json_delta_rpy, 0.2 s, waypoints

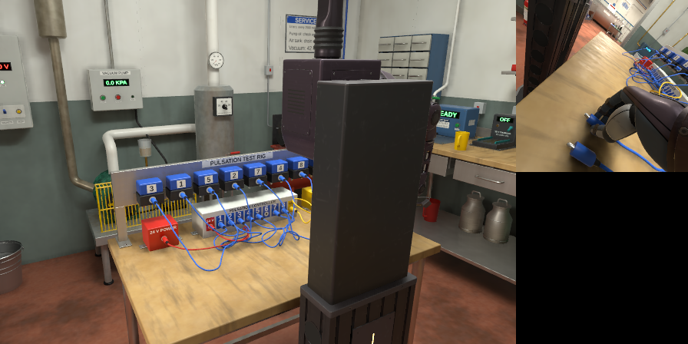R 152 -397 834, -9 8 -99, 20 98 7, 9, tips 13 27 105, 18 48 106, 3 48 105, -10 43 103, -23 44 92. Base. Camera -650 574 1414, 83 -47 -28, -49 -87 0

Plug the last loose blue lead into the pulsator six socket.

{"arm": {"position": {"x": 2.9, "y": 0.5, "z": 11.4}, "rotation": {"roll": -0.4, "pitch": 0.0, "yaw": 2.0}, "grip": 0.00, "thumb": {"thumb_x": 1.3, "thumb_y": 20.3, "thumb_z": -7.6}, "index": {"index_x": -1.0, "index_y": -10.8, "index_z": -4.1}, "middle": {"middle_x": 0.4, "middle_y": -4.9, "middle_z": -2.4}, "ring": {"ring_x": 0.4, "ring_y": -2.4, "ring_z": -1.0}, "little": {"little_x": 0.0, "little_y": -0.1, "little_z": 0.0}}}
